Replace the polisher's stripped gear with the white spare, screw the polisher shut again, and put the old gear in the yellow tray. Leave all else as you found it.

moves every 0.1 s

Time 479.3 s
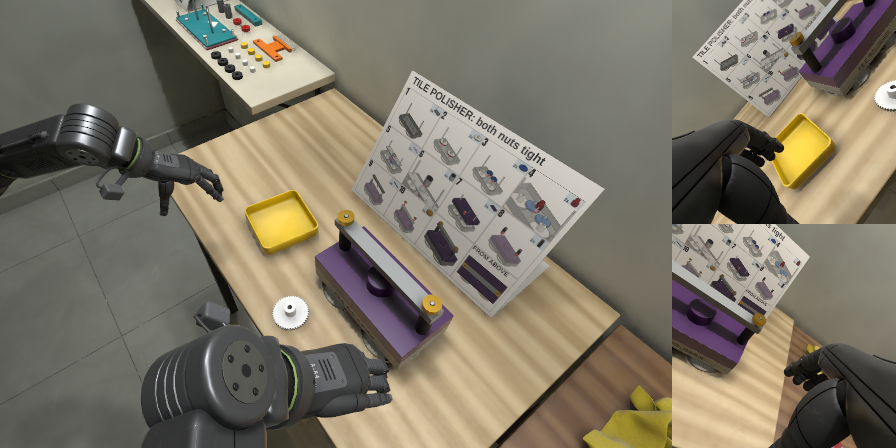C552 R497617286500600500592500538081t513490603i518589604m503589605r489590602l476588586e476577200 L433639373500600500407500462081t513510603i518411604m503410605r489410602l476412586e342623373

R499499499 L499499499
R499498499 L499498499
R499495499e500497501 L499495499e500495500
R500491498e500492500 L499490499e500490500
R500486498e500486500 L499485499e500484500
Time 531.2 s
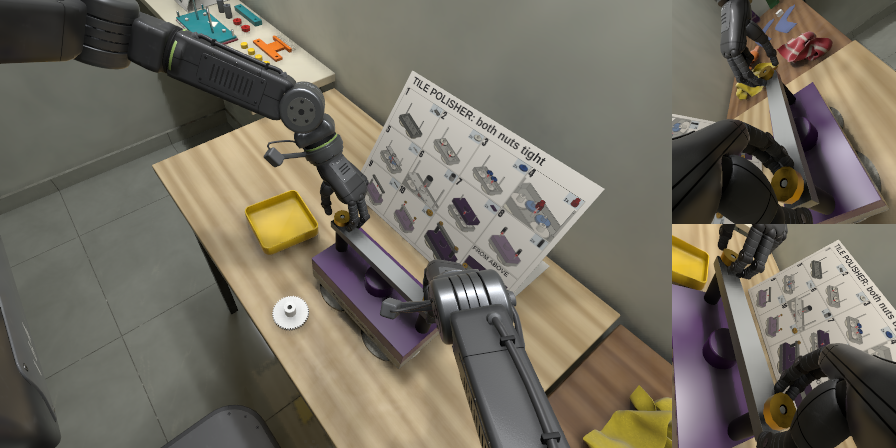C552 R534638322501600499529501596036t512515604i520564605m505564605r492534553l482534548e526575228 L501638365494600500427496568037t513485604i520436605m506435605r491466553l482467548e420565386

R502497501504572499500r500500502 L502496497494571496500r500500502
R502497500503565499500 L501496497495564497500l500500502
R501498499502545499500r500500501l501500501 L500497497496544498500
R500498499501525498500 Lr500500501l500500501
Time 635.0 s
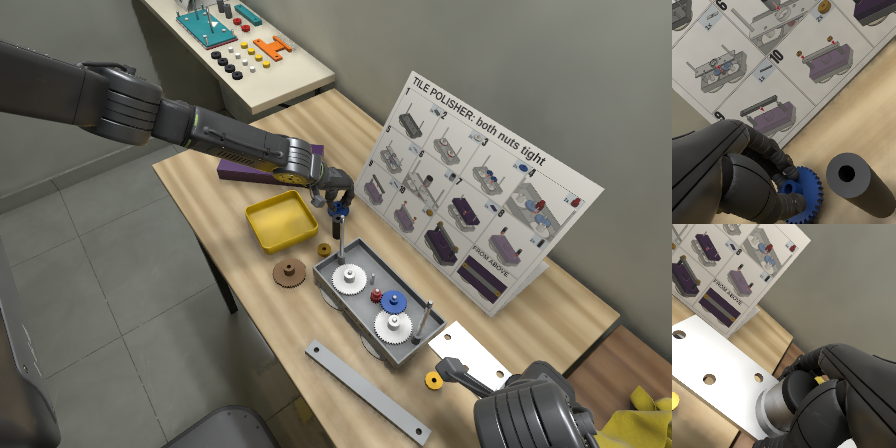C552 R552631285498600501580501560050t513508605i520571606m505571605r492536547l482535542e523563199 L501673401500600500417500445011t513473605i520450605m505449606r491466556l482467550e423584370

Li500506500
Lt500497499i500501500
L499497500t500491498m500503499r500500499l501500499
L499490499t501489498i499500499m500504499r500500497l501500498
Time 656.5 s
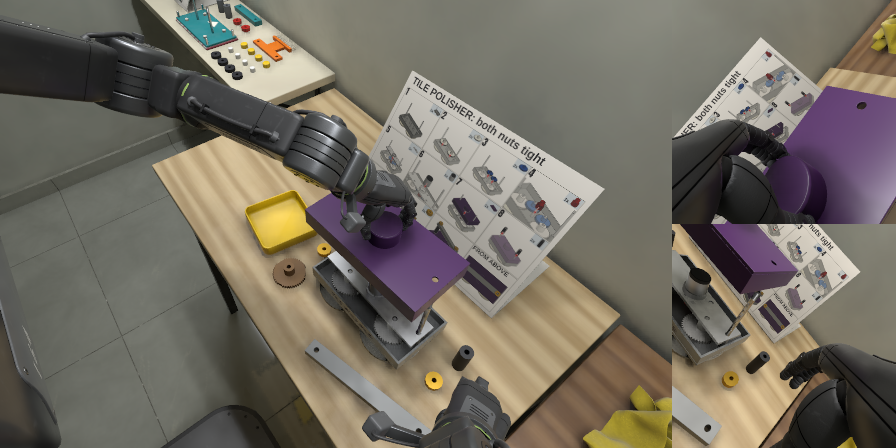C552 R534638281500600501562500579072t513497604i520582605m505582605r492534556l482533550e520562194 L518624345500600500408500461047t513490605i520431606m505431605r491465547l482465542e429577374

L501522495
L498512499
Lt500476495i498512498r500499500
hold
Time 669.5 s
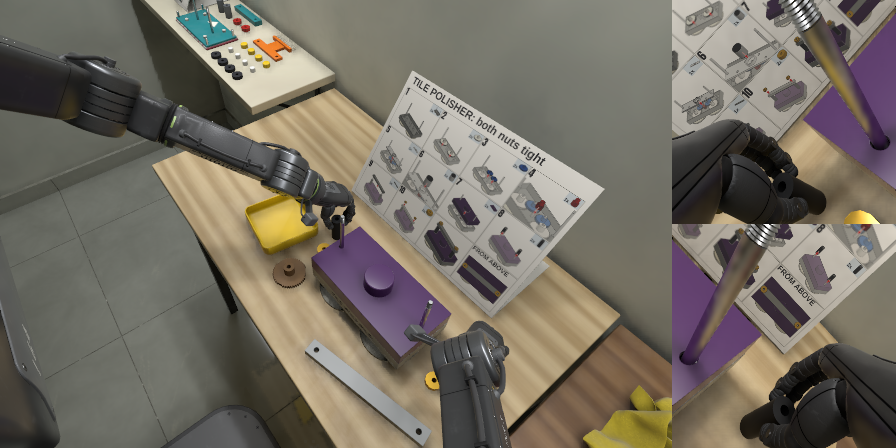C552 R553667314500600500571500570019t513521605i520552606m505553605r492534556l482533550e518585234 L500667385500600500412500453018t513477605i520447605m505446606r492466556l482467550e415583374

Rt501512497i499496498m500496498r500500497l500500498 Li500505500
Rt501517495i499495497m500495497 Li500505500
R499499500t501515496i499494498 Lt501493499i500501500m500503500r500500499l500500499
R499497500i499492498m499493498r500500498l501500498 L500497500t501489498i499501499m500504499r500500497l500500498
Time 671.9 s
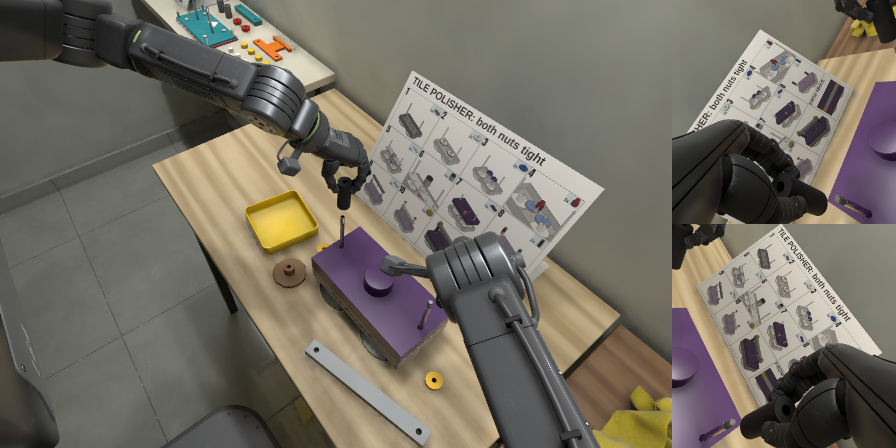C552 R537622322502600501544499590016t513524604i520551605m505553605r492535547l482535543e531568226 L503622367500600505401501484015t513475604i520450605m506446605r491464547l482465543e409565388

R487492506500492500500 L502492486500507500500
Lt500490497i499505498m499506497
hold
hold
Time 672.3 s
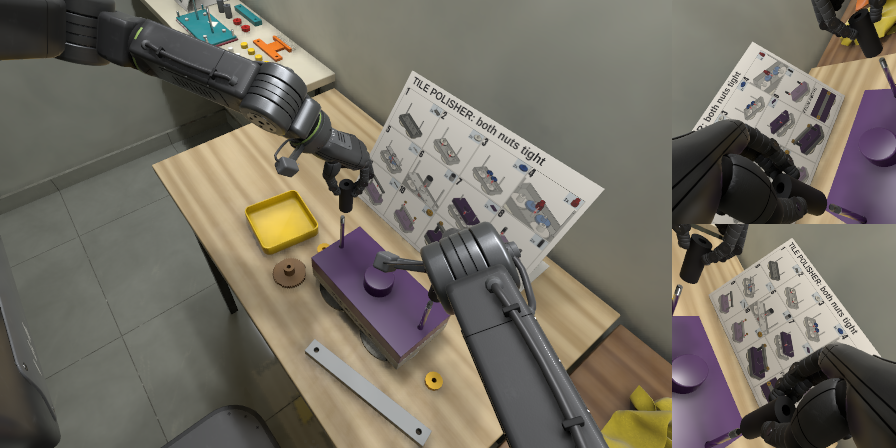C552 R535621324502600501540499592016t513524604i520551605m505553605r492535547l482535543e532566227 L503621365501600505401501488015t513476604i520450605m505447605r491464547l482465543e410565388

Lt501489497m500506498
R499500499 L498500499
R497503497 L496503496499500500500
R495507496 L494507494498500500500
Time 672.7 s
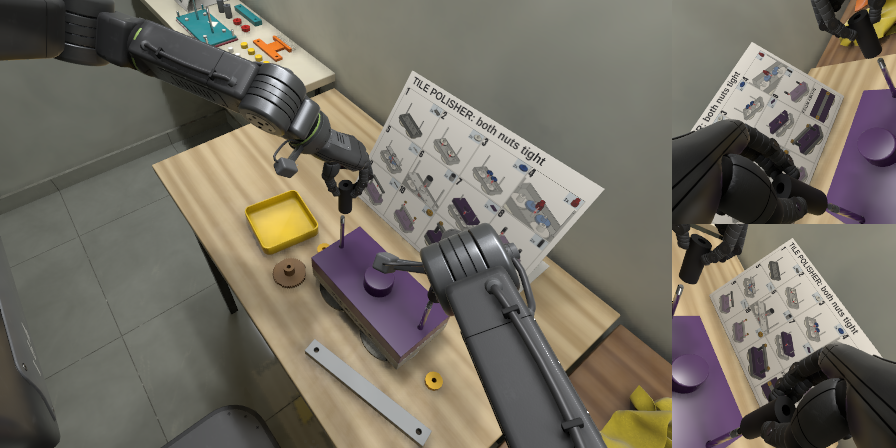C552 R535622323501600501540499592016t513524604i520551605m505553605r492535547l482535543e532566227 L503621365501600504401501489015t513476605i520450605m505447605r491464547l482465543e410565388

R494509496 L495509494
R496509497 L496509496
R498509498 L498509498
R499510499 L499510499
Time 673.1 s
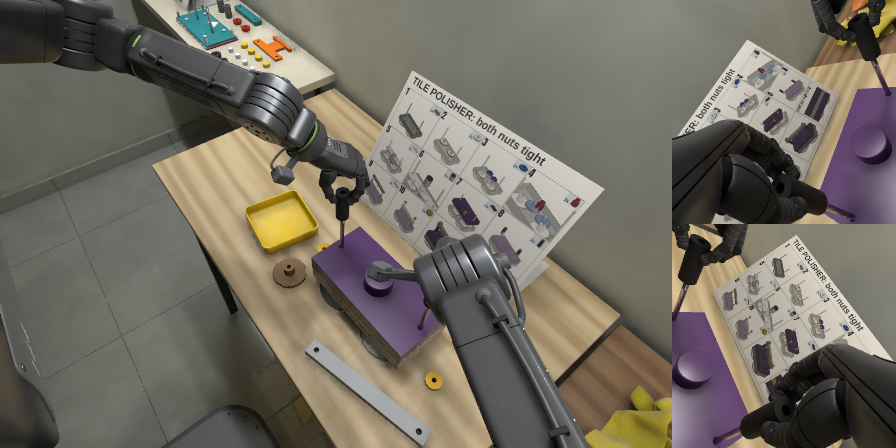C552 R534625323501600501540499592016t513524604i520551605m505553605r492535547l482535543e531568226 L502624363501600503401501489015t513476605i520450605m505447605r491464547l482465543e409566388

R499508499
hold
hold
L499500499
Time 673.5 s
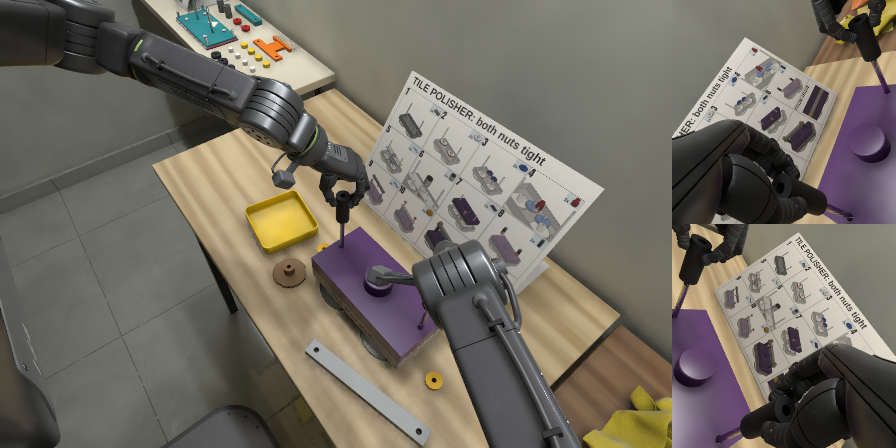C552 R534627323501600501540499592016t513524604i520551605m505553605r492535547l482535543e530569227 L502626363501600503401501489015t513476605i520450605m505447605r491464547l482465543e409567387

hold
hold
R499507499 L499508499
R499514499 L499514499
R499514499 L499514499
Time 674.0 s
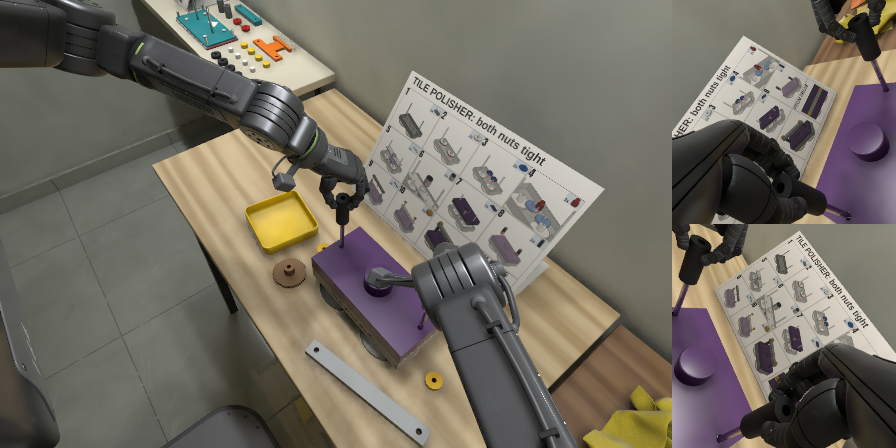C552 R534628323501600501540499592016t513524604i520551605m505553605r492535547l482535543e530569227 L502628363500600503401501489015t513476605i520450605m505447605r491464547l482465543e409568387

R499509499
R499505499499500500500
hold
hold
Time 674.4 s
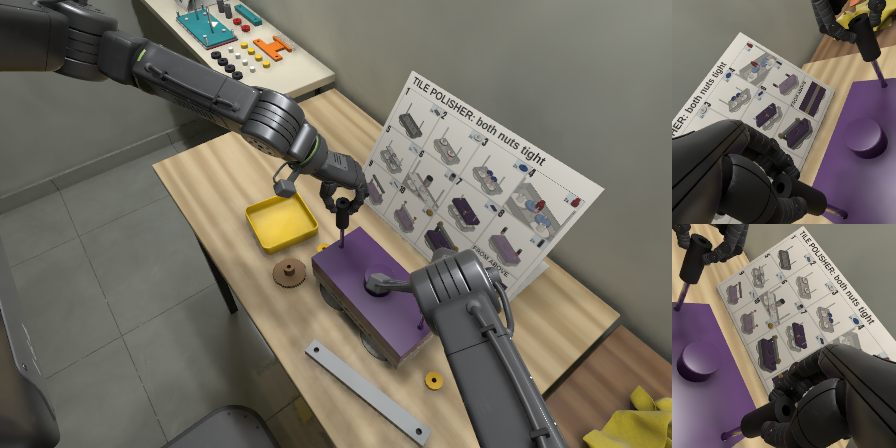C552 R534631323501600500540499592016t513524604i520551605m505553605r492535547l482535543e529570227 L502630363501600503401501489015t513476605i520450605m505447605r491464547l482465543e409569386

hold
R499510499 L499510499e504501499
R499521499 L499521499
R499532499 L499532499
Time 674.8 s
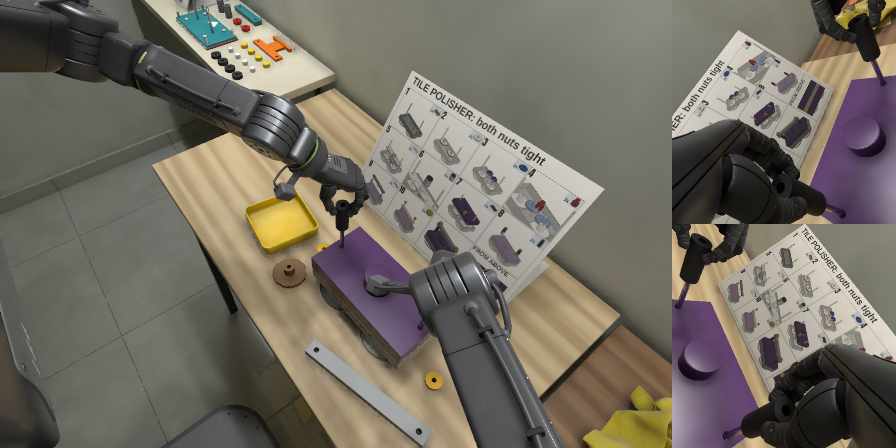C552 R534633323501600500540500592016t513524604i520551605m505553605r492535547l482535543e529571228 L502633363501600503401501488015t513476605i520450605m505447605r491464547l482465543e410569386

R499536499 L499536499
R500534498 L499534499t500488497
R499529498 L498529499t500486496i499505498m500507497
R499522498 L499521499t500485496i498506498m500508497
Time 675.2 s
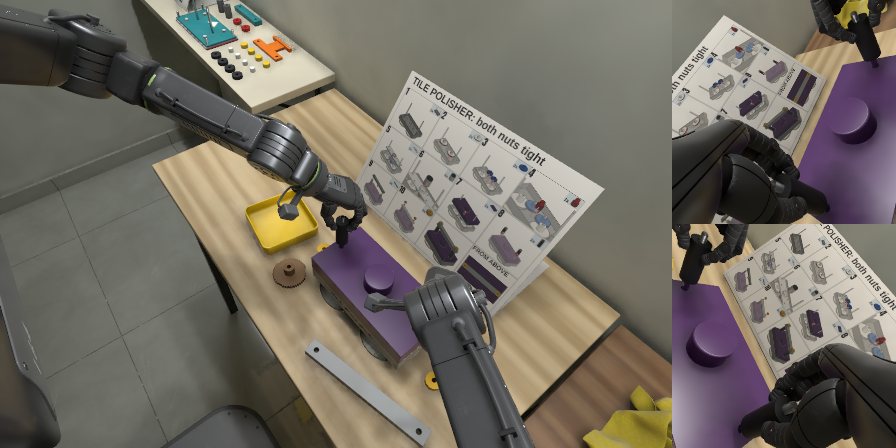C552 R534644323501600500540500592016t513524604i520551605m505553605r492535547l482535543e526576229 L502644363500600503401501489015t513476604i520450605m505447605r491464547l482465543e411574383

R499515499 L499515499t501484496
R499509499 L499509499t501486496
L499504499t501489497i499505499m500507497
hold
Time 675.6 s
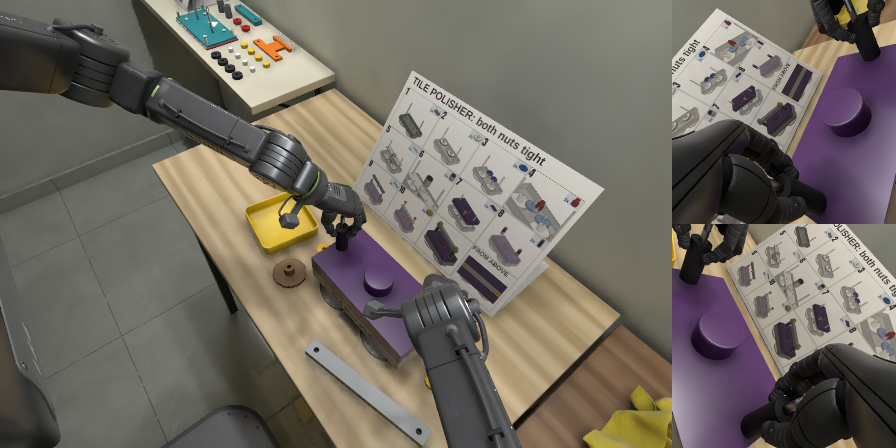C552 R534648323501600500540500592016t513524604i520551605m505553605r492535547l482535543e524578230 L502648363501600503401501489015t512476605i520450605m506446605r491464547l482465543e411576381

hold
hold
Rt501507499i499496499m500496499 L499499499500501500500t500494499i500502499m500503499
R499500499500501500500t500501500i500499500m500499500 Lt499500500i500500499m500501500
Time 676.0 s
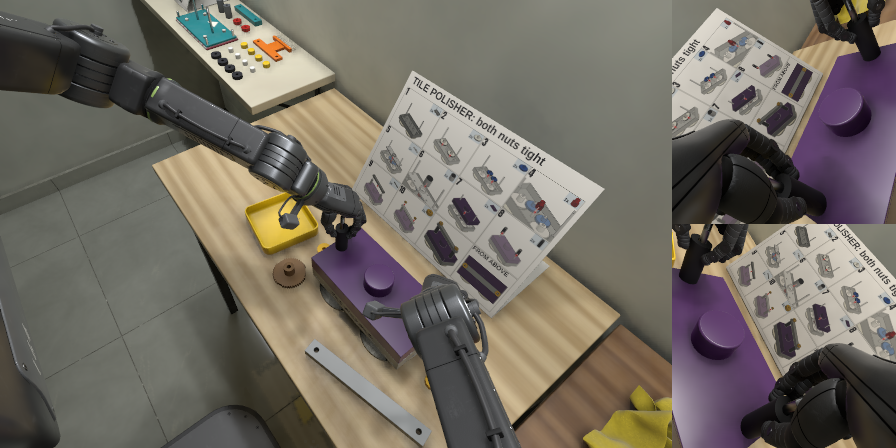C552 R534648323501600500540500592016t513524604i520551605m505553605r492535547l482535543e524578230 L502648363501600503401501489016t512476605i520450605m506446605r491464547l482465543e411576381

Rt500499500i500501500m500501500 Lt500501500i500499500m500499500
R499500499500500500500t500499500i500502500m500502500 Lt500501500i500498500m500499500
Rt500498500i500502500m500502500 Lt501502500i500498501m500498500
Rt500497500i500503500m500503500 Lt500503500i500497500m500497500
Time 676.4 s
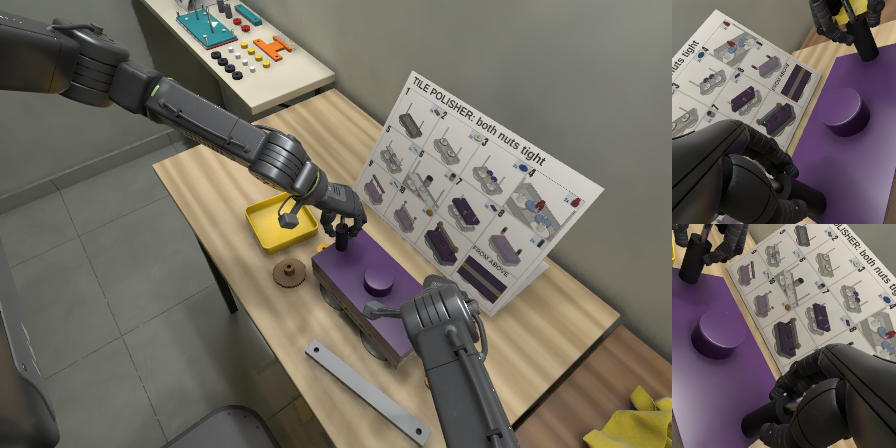C552 R534648323501600500540500592021t513521605i521554606m505556605r492535547l482535543e524578230 L502648363501600503401501489020t512478605i520447606m506444605r491464547l482465543e411576381

Rt500492500i500510500m500508500r500500502l500499503 Lt500507500i500490500m500492500r500501503l500501503
R500496499t500490500i500513500m500511500r500499503 L499497500t500508500i500488500m500491500l500501502
R499482499r500498504l500498505 L499483499500499500500r500501506l501502505
R498465498t500496500r500499505e511484493 L498466500r500501504l500500503
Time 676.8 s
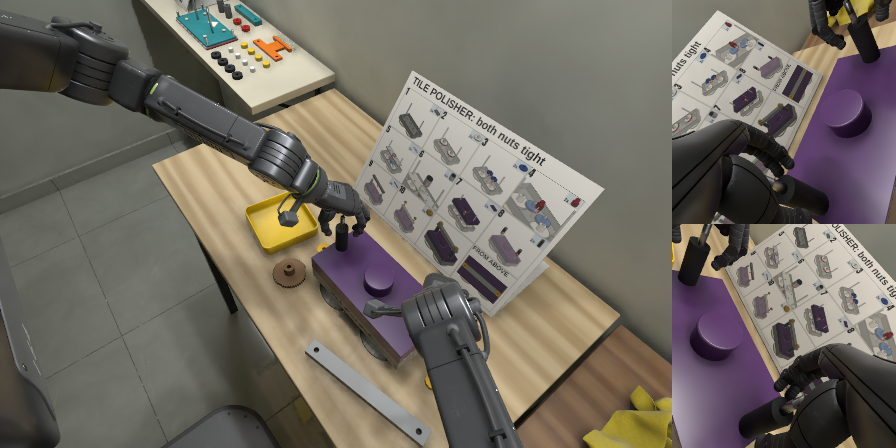C552 R534646323501600500540500592042t513512605i521566606m505566605r492534551l482533547e525577230 L502645364500600503401501489038t512486605i520436606m506435605r491465551l482466546e411575382

R490452492501503500500i499502500l500500502e512481486 L489452502500498500500r500500503l501501504
R480451483500506501500r500501503l501500501 L477449506500496500500r500500502
R466473471500511501500r500500502l501500501 L457466512499492500500m499500500l501501502
R456501462500514501500 L440486517498488500500r500500501
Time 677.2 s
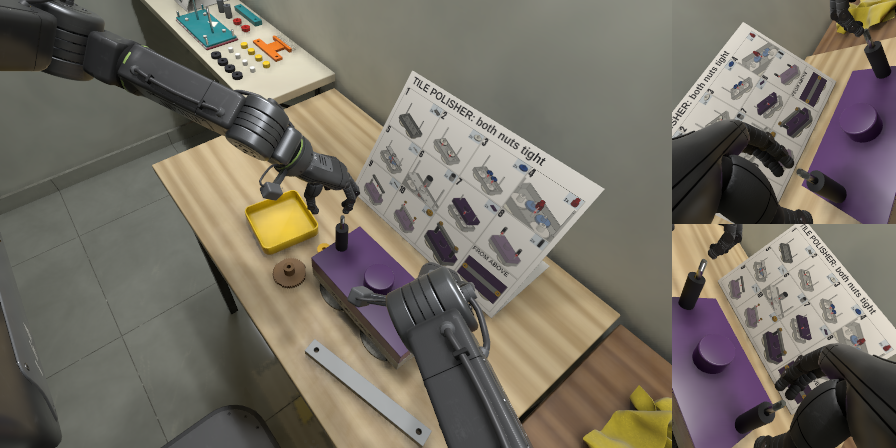C552 R528634317501600500547500589043t513511605i520567606m505567605r492534555l482533549e527573224 L494632366501600503401501484040t512487605i520435606m505434605r491466554l482467549e404569387

R453530459500515501500l500500501 L427503521498486501500r500500501l500500501e439481505
R455550461500514501500l500500501 L423512522498485501500e438479502
R461563466500512501500 L429514521498486501500r500501501
R468570472500510500500 L439514518499488500500
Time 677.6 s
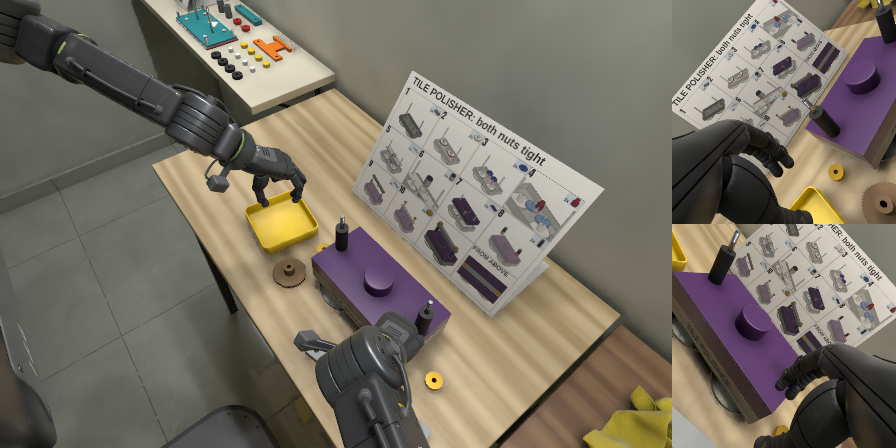C552 R514649306500600500559500581043t513511605i520567606m505567605r492534555l482533550e518581216 L471635373500600501405500468040t512487605i520435606m505434605r491466555l482467550e385563388

R479569481500507500500e471527501 L459509512
R488562489 L477505506
R495543494
R498524496 L497501500500499501500
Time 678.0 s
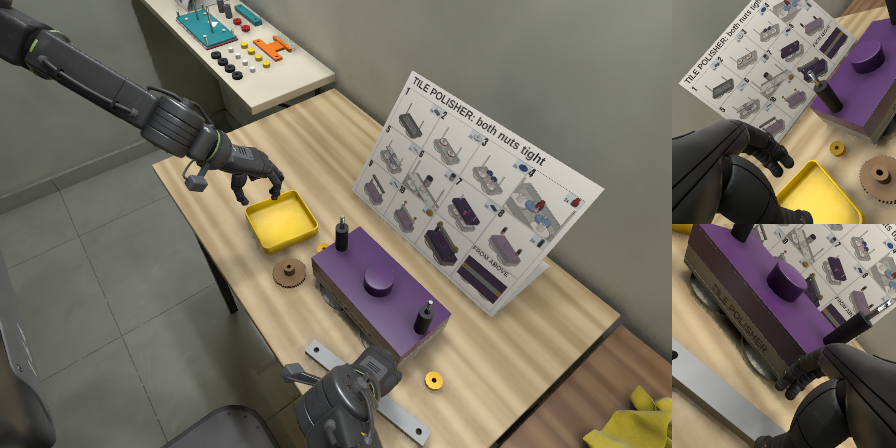C552 R510667302500600500563500578043t513511605i520567606m505567605r492534555l482533550e510589217 L464637376501600500407501464040t512487605i520435606m505434605r491466556l482467550e377559387

R499510498
hold
L499499498
hold
R499501499
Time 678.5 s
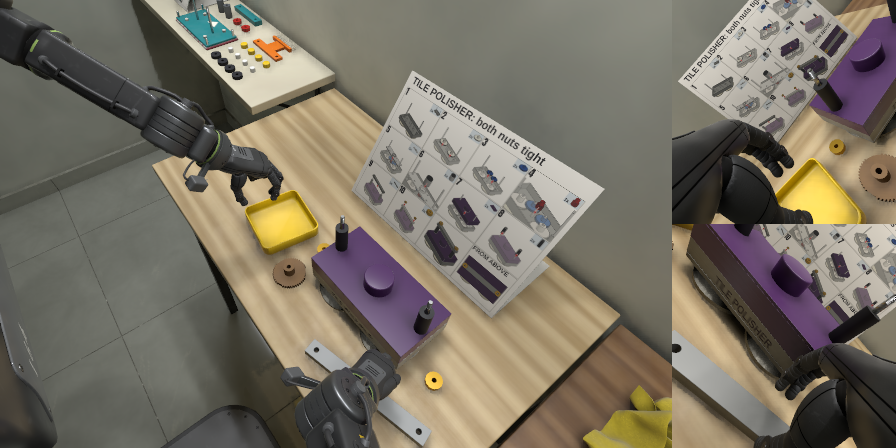C552 R510668302500600500563500578043t513511605i520567606m505567605r492534555l482533550e509590218 L463637376500600500407500463040t512487605i520435606m505434605r491466556l482467550e377559387

R499510500
R499519500
R499523500
R499521499
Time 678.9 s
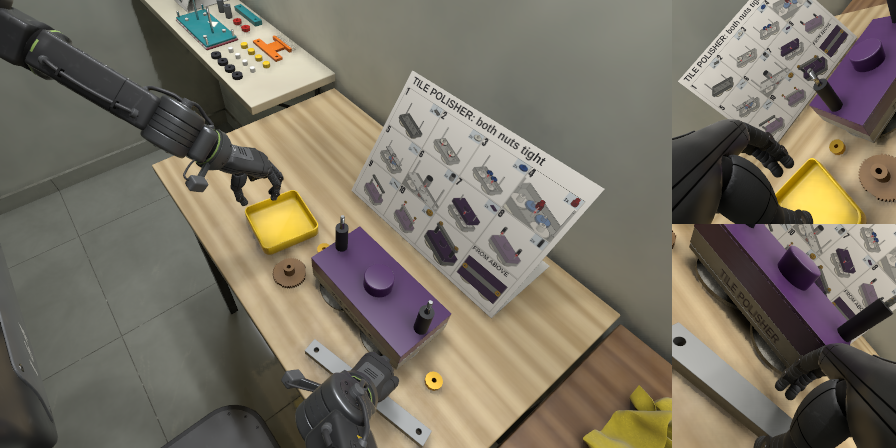C552 R510673302500600500563500578043t513511605i520567606m505567605r492534555l482533550e507592219 L463637376500600500407500463040t512487605i520435606m505434605r491466556l482467550e377559387

R499514499
hold
hold
R500501499
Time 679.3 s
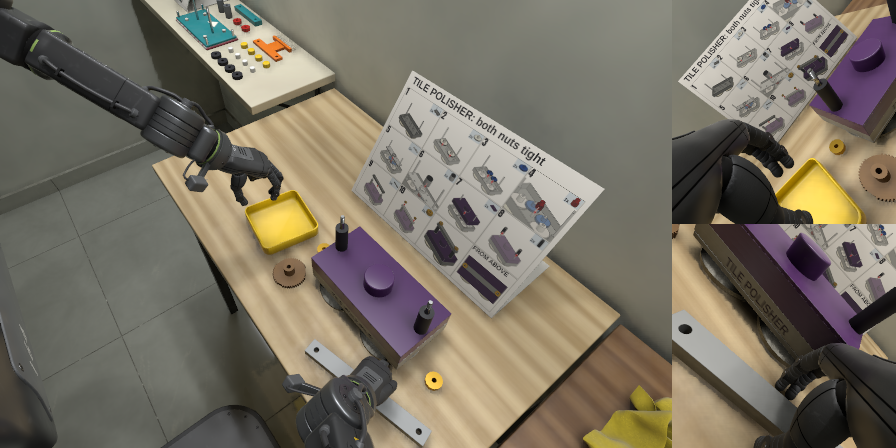C552 R510677302500600500563500578043t513511605i520567606m505567605r492534555l482533550e506593220 L463637376500600500407500463040t512487605i520435606m505434605r491466556l482467550e377559387

hold
hold
Rt500503500i500497500m500497500
Rt500505500i500495500m500495500
Rt500505500i500495500m500495500
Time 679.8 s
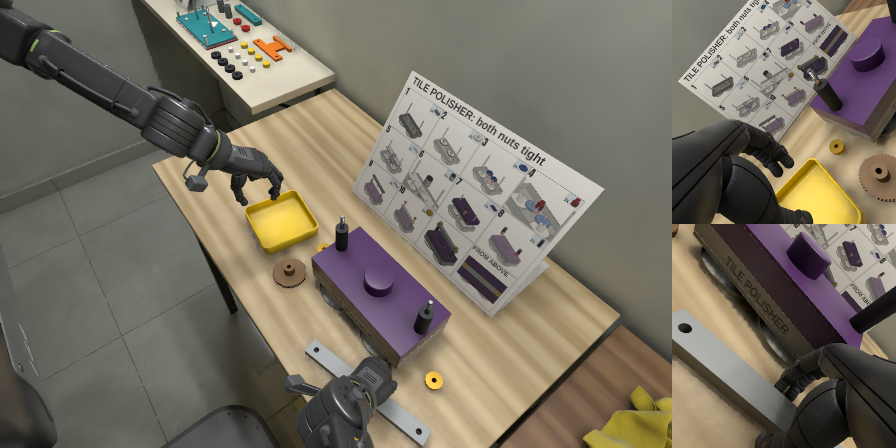C552 R510677303500600500563500578037t513515605i520564606m505564605r492534555l482533550e506593220 L463637376500600500407500463040t512487605i520435606m505434605r491466556l482467550e377559387

Rt500505500i500494500m500495500
Rt500504500i500494500m500495500
Rt500504500i500494500m500495500
Rt500504500i500494500m500495500
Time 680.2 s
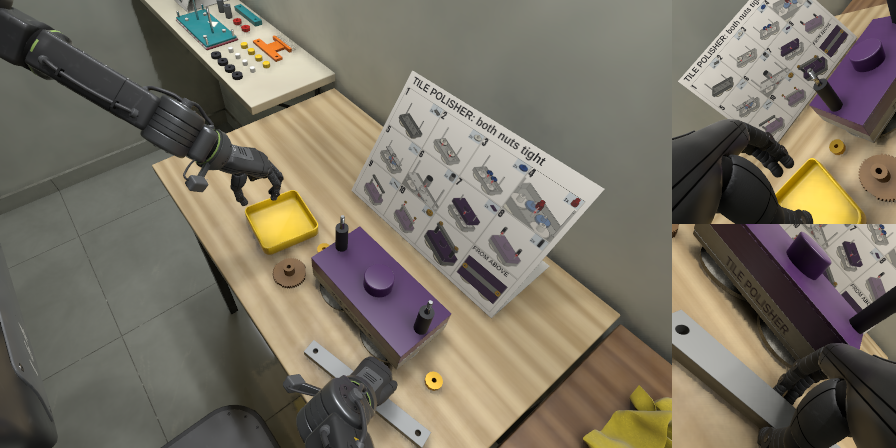C552 R510677303500600500563500578027t513519605i520558606m505558606r492534555l482533550e506593220 L463637376500600500407500463040t512487605i520435606m505434605r491466556l482467550e377559387

Rt500505500i500493500m500495500
Rt500504499i500497499m500498499
Rt501512497i499494498m500496498r500500499l500500499
R500498499t501519495i499492497m500493497r500500497l500500498
R500490499t502521494i499490497m500492497l501500498
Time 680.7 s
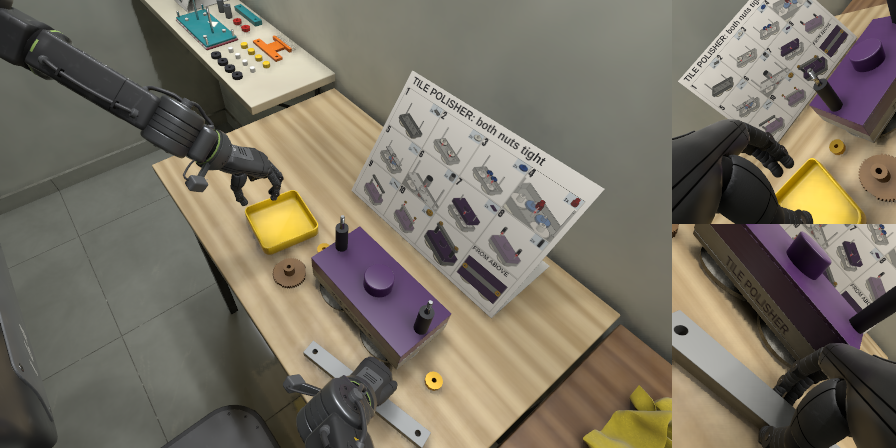C552 R510677302500600500563500578024t513520604i520556606m505556605r492534554l482533549e506593220 L463637376500600500407500463040t512487605i520435606m505434605r491466556l482467550e377559387

R500482499t502521494i499489497m499490497l501501498
R499474499r500500498l501501498
R499470499r500500498e513489493
R499476499m500490496r500500498l500500498e511491496
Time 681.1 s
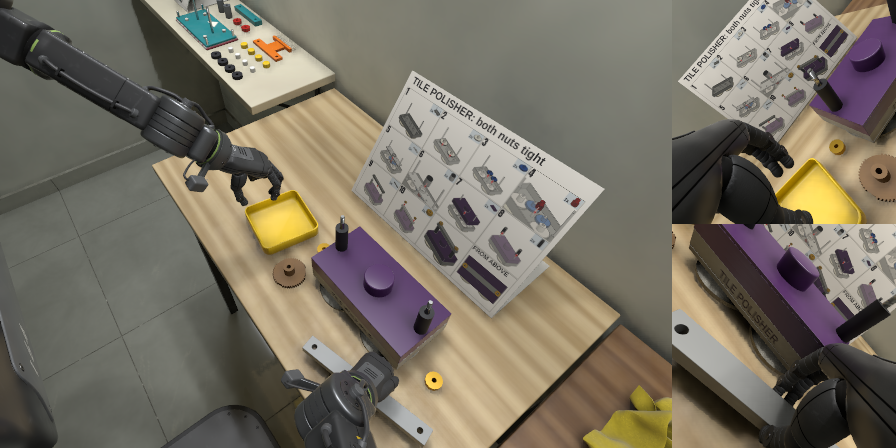C552 R510670302500600500563500578023t513520605i520556606m505556606r492534551l483534546e508591218 L463637376500600500407500463040t512487605i520435606m505434605r491466556l482467550e377559387

Re508494498
Rr500500498l500500498
hold
hold
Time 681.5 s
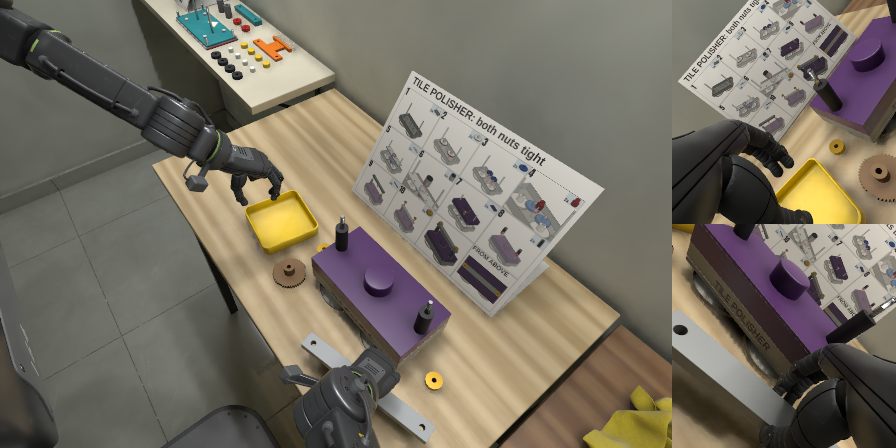C552 R510667302500600500563500578023t513520605i520555606m505556605r492534549l482534544e510589217 L464637376500600500407500463040t512487605i520435606m505434605r491466556l482467550e377559387

Rr500501498l500501499
R500496501
R503479511500502500500
R505459524499504500500
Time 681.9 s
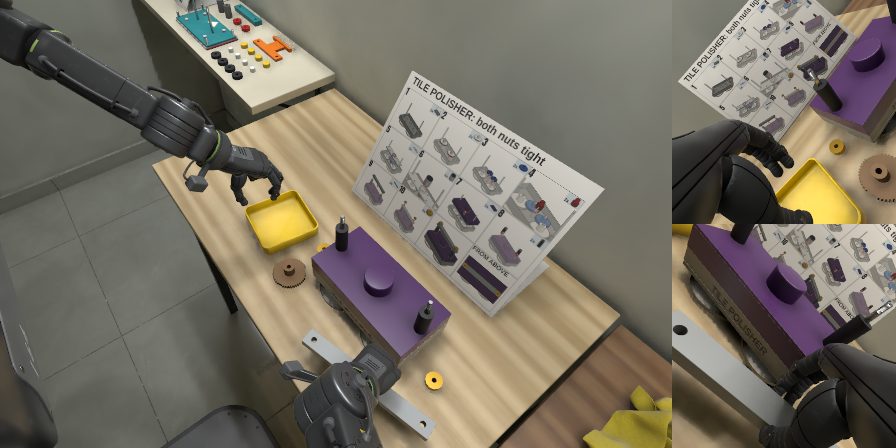C552 R510664304500600500564500577023t513520605i520555606m505556605r492535548l482535543e510589218 L463637376500600500407500463040t512487605i520435606m505434605r491466556l482467550e377559387

R508443539499506500500
R509436550499508500500r499501499
R510433557499509500500e513495550
R511433560499510500500e511493558
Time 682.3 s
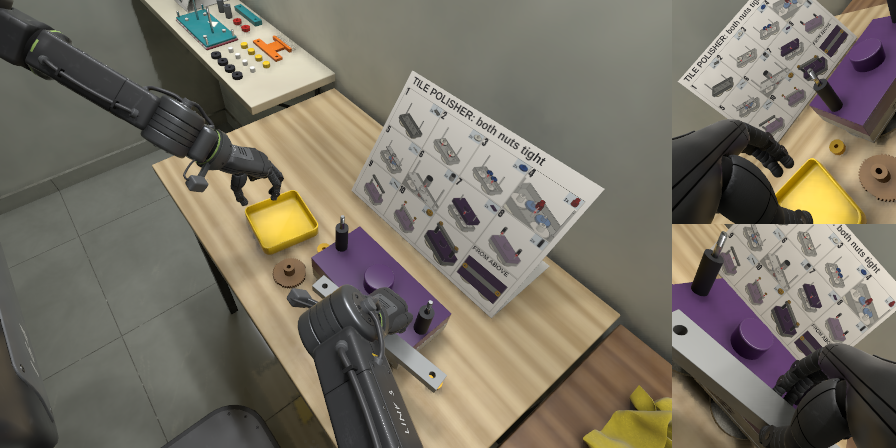C552 R514644320500600499570501571023t513520605i520555606m505556605r491535547l482535543e514588227 L464637376500600500407500463040t512487605i520435606m505434605r491466556l482467550e377559387

R511441564500510500500e507492566
R512452565500511500500
R510468557500510500500
R508480545500508500500
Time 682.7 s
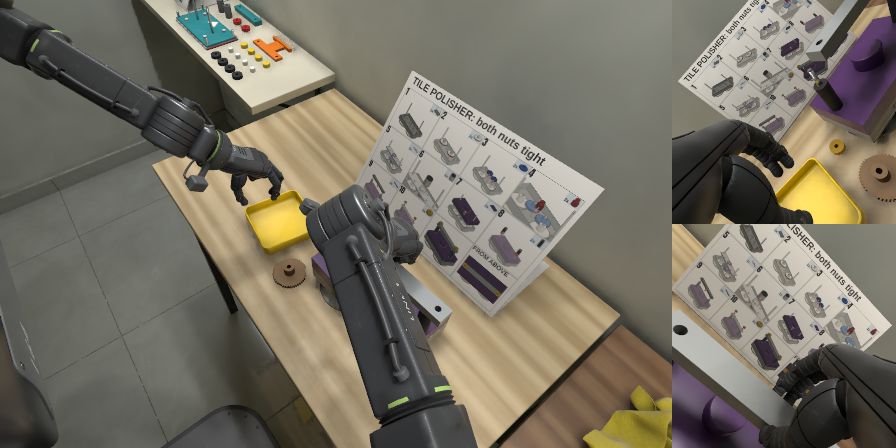C552 R518630339499600498578502563023t513520605i520555606m505556605r491535547l482535543e516586248 L463637376500600500407500463040t512487605i520435606m505434605r491466556l482467550e377559387

R505490528
R502495513500502499500
hold
hold
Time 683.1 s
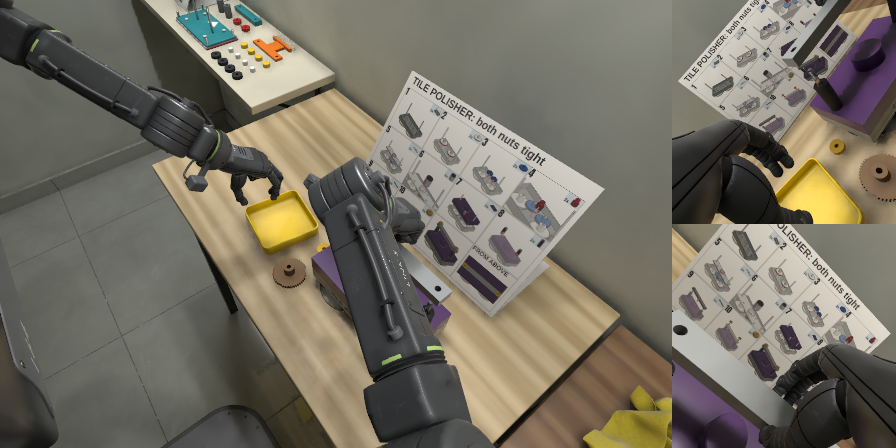C552 R519629344500600498579501561023t513520605i520555606m505556605r491535547l482535543e514585255 L463637376500600500407500463040t512487605i520435606m505434605r491466556l482467550e377559387

Rt503521493r500501500
hold
R500501499
R499507498
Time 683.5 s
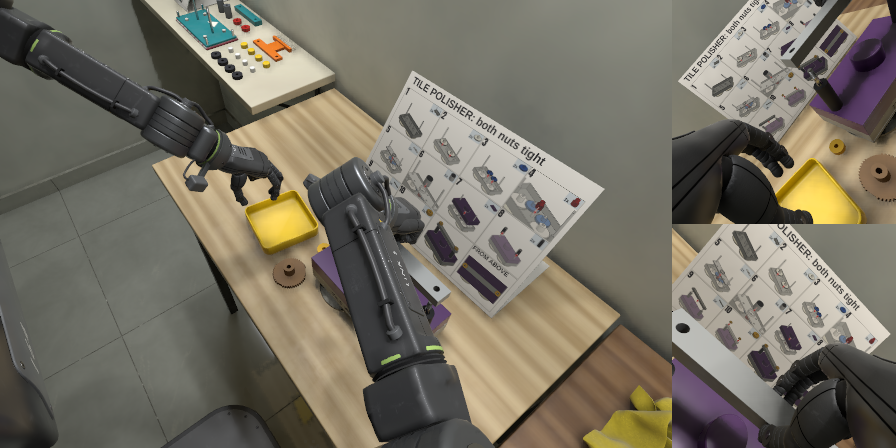C552 R519629345500600498579501561023t514520604i520556606m505556605r491536547l482535543e514585256 L463637376500600500407500463040t512487605i520435606m505434605r491466556l482467550e377559387

R497513497501501500500
R497514497
R498512498
R499511499
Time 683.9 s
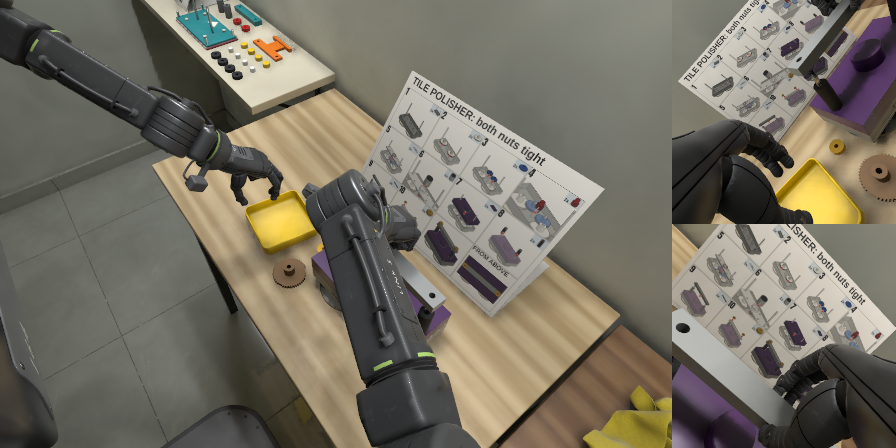C552 R518633344500600499580501560023t514520604i520556606m505556605r491536547l482535543e513586255 L463637376500600500407500463040t512487605i520435606m505434605r491466556l482467550e377559387

R500511499500500500500e499500502
R500509498
hold
hold
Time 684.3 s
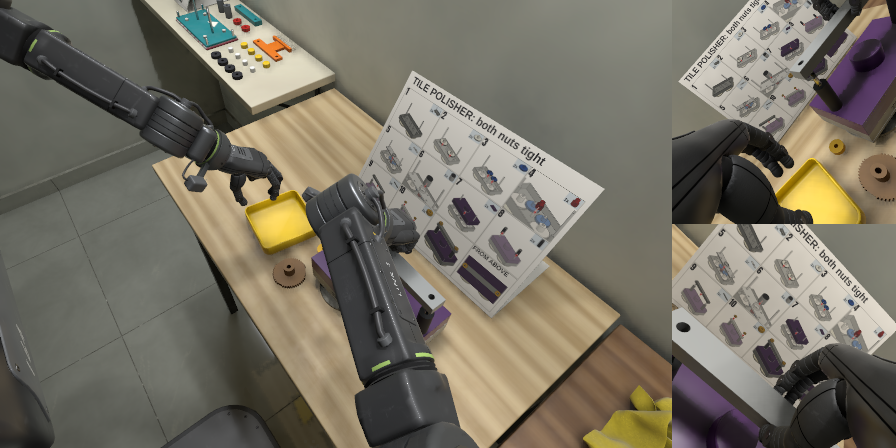C552 R518635344500600499580500560023t513521604i520556606m505556605r491536547l482535543e513586255 L463637376500600500407500463040t512487605i520435606m505434605r491466556l482467550e377559387

Rt502520494i498488496
hold
hold
R500498498
R500491498
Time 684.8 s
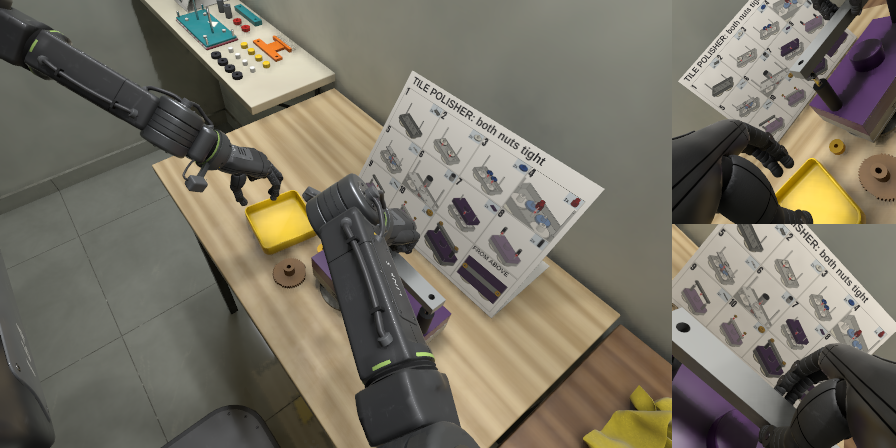C552 R518635344500600499580501560023t513520604i520555605m505555605r491536547l482535543e513586255 L463637376500600500407500463040t512487605i520435606m505434605r491466556l482467550e377559387

R502485499
R503480500
R502484500
hold
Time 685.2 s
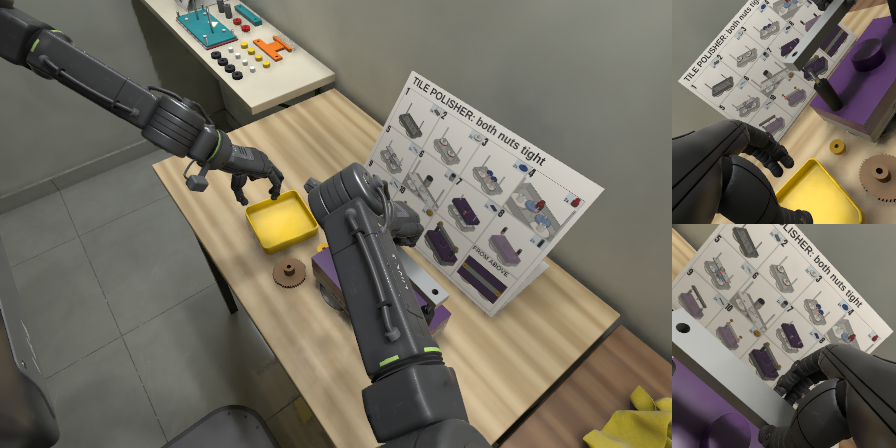C552 R519630345500600499580501560023t513520604i520555605m505555605r491536547l482535543e514585256 L464637376500600500407500463040t512487605i520435606m505434605r491466556l482467550e377559387

hold
R500498499
hold
hold
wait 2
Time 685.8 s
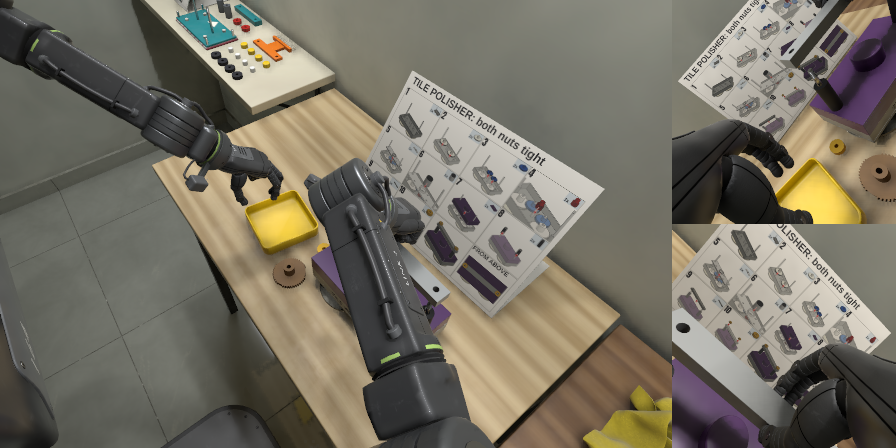C552 R519629345500600498580501560023t513520604i520555605m505555605r491536547l482535543e514585256 L463637376500600500407500463040t512487605i520435606m505434605r491466556l482467550e377559387

R500499497
hold
hold
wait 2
R498505497500499500500
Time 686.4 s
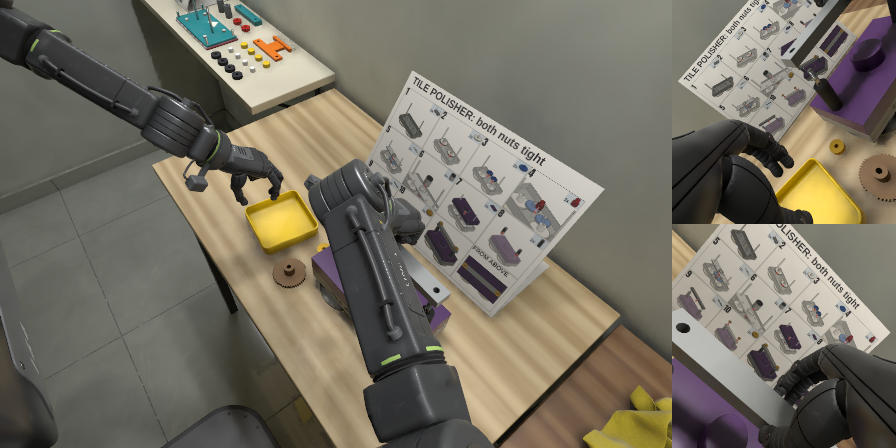C552 R519629345500600498580501560023t513520604i520555605m505555605r491536547l482535543e514585255 L463637376500600500407500463040t512487605i520435606m505434605r491466556l482467550e377559387

R496511496500497500500
R496513496
R498512497
R499511498
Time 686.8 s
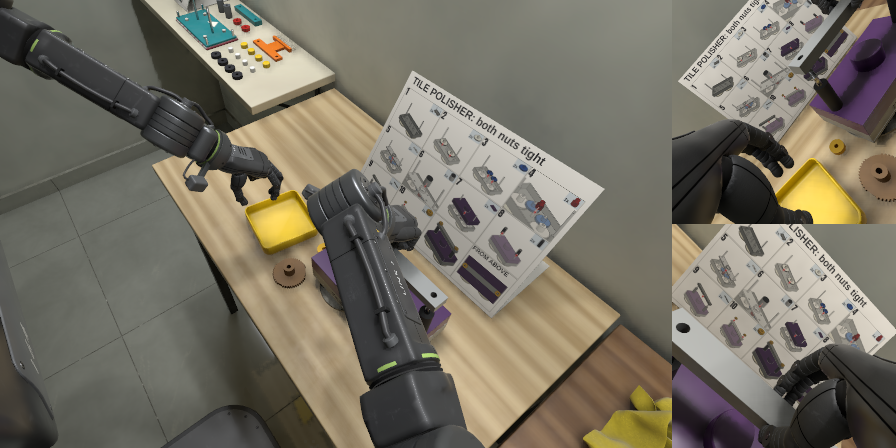C552 R518633344500600498578501562023t513520604i520555605m505555605r491536547l482535543e514586255 L463637376500600500407500463040t512487605i520435606m505434605r491466556l482467550e377559387

R499511499
R499509499
hold
hold
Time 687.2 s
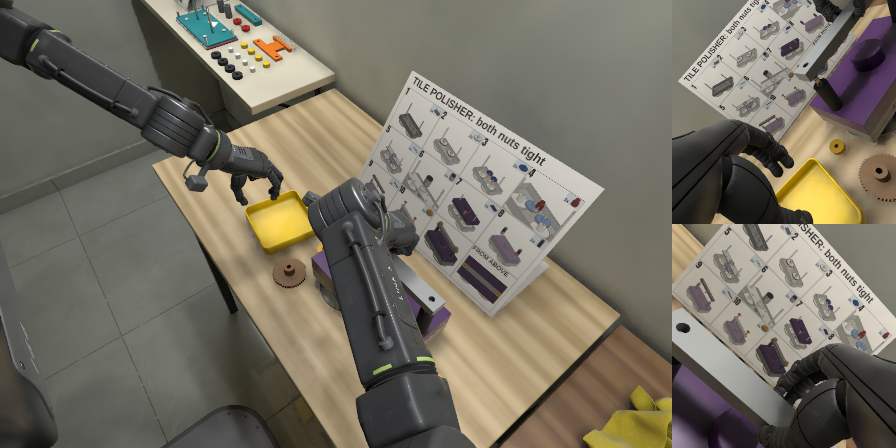C552 R518636344500600498578501562023t513520604i520555605m505555605r491536547l482535543e513587254 L463637376500600500407500463040t512487605i520435606m505434605r491466556l482467550e377559387

hold
hold
R500502498
R500505499
R500510499
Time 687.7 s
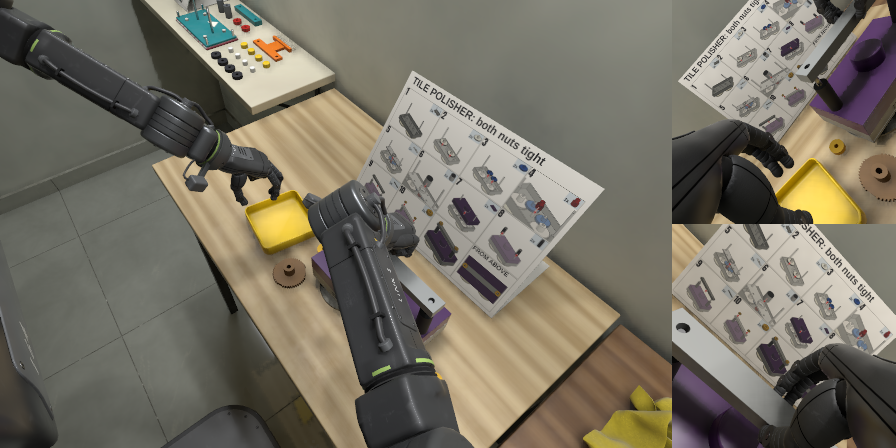C552 R518637344500600498578501562023t513520604i520555605m505555605r491536547l482535543e512587254 L463637376500600500407500463040t512487605i520435606m505434605r491466556l482467550e377559387

R500513499
R500514498
R500512498e499501502
hold
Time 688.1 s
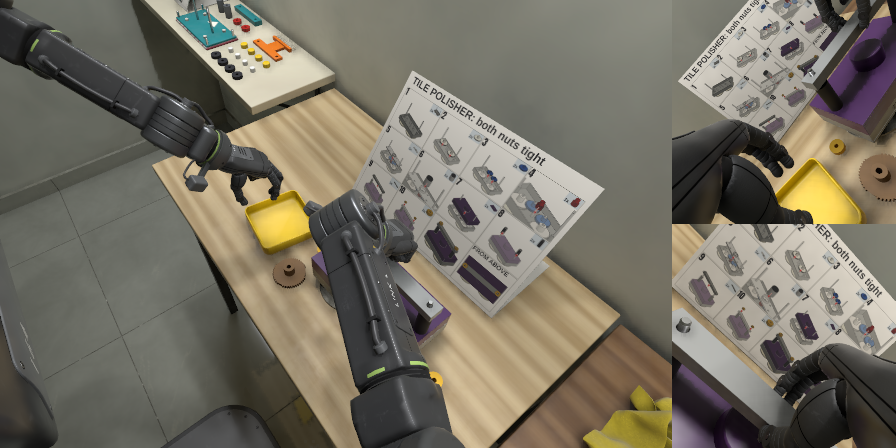C552 R518641344500600498578501562023t513520604i520555605m505555605r491536547l482535543e511588255 L463637376500600500407500463040t512487605i520435606m505434605r491466556l482467550e377559387

hold
R500500499
hold
hold
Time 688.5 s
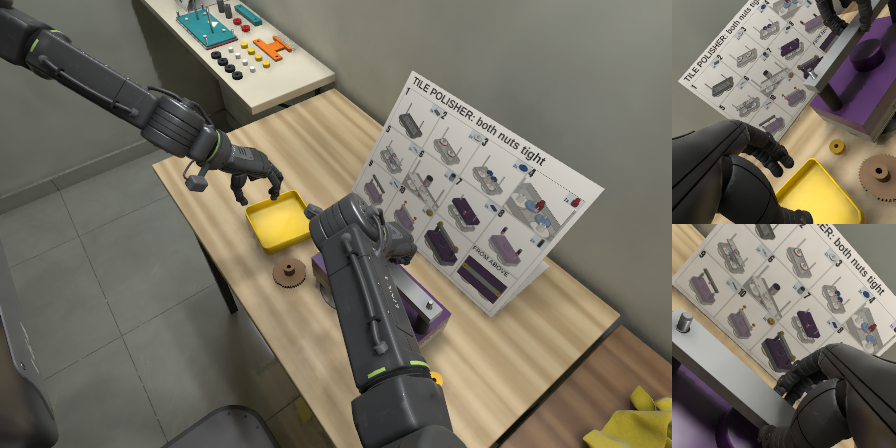C552 R518642344500600498578501562023t513520604i520555605m505555605r491536547l482535543e511588255 L463637376500600500407500463040t512487605i520435606m505434605r491466556l482467550e377559387

Rt500510498i499494499m500495499 L513513498500499500500t500501500i500498500m500499500
R499500499500501500500t501500500i500499500m500499500 L526528498500497500500
Rt500499500i500501500m500501500 L540542497500495500500
R500500499500500500500t500499500i500502500m500502500 L547550496500494500500
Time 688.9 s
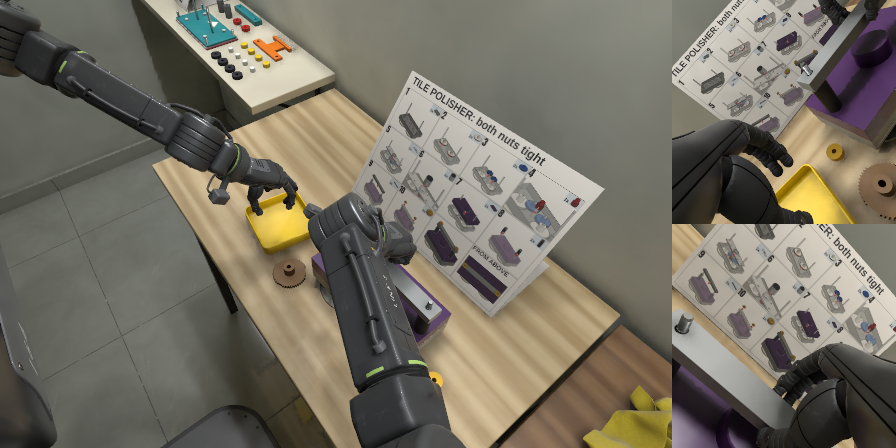C552 R518642344500600498579501562026t513518604i520556606m505556605r491536547l482535543e511588255 L471646376500600500408500460042t512488605i520433606m505434605r491467556l482467550e383566386

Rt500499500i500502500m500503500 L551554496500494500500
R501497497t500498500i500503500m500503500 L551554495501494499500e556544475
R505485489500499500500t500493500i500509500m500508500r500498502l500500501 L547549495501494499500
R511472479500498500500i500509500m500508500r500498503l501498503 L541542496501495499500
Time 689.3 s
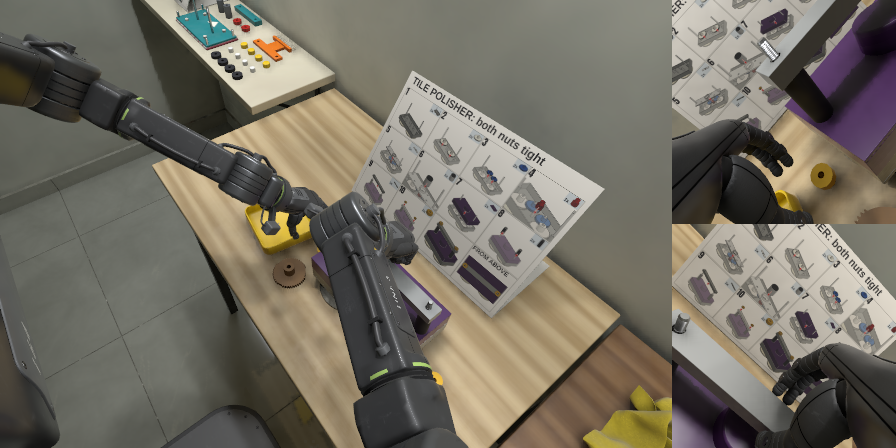C552 R519640343500600498578501562036t513514605i520563606m506562606r491535548l482535544e512588254 L487663375500600499411500455042t512488605i520433606m505433605r491467556l482467550e400580379

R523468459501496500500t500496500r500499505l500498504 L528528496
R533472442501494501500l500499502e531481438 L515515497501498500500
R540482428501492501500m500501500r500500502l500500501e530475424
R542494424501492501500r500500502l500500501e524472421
